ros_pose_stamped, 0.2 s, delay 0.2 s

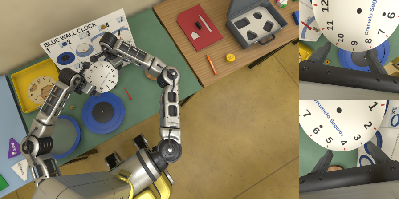R 539 -241 130, -1 9 -100, 100 10 0, 90. L 498 -75 130, 3 -9 -100, -93 -37 0, 90. Base. Camera 119 -177 961, 20 -13 -97, -56 -83 0
right_pose: {position: {x: 0.5387, y: -0.2411, z: 0.1297}, orientation: {x: -0.670, y: -0.741, z: -0.033, w: 0.034}}
right_gripper: {position: 0.0899}
left_pose: {position: {x: 0.4983, y: -0.0751, z: 0.1302}, orientation: {x: 0.828, y: -0.559, z: 0.038, w: 0.027}}
left_gripper: {position: 0.0901}
base: {forward: 0.0000, left: 0.0000, turn_left: 0.000}

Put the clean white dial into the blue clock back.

right_pose: {position: {x: 0.5369, y: -0.2409, z: 0.1298}, orientation: {x: -0.667, y: -0.743, z: -0.036, w: 0.037}}
right_gripper: {position: 0.0894}
left_pose: {position: {x: 0.4983, y: -0.0794, z: 0.1304}, orientation: {x: 0.828, y: -0.559, z: 0.041, w: 0.028}}
left_gripper: {position: 0.0899}
base: {forward: 0.0000, left: 0.0000, turn_left: 0.024}
